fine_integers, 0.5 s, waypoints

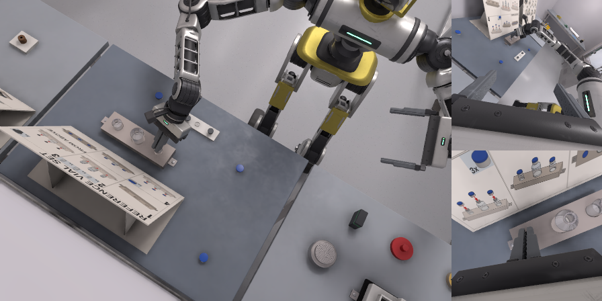R 588 -382 73, 53 -16 -83, -29 -96 0, 3. L 392 151 340, 8 -89 -45, -89 -26 36, 110. Base. Camera 920 -131 1088, -38 -6 -92, -43 89 12
58758,-38192,7290,29001,-4274,8726,332,39162,15065,34009,18335,-10758,7638,11000,0,0,0

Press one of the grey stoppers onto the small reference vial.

58646,-38166,5351,29010,-4279,8651,666,39187,15054,33994,18337,-10756,7635,11000,-1,1,0
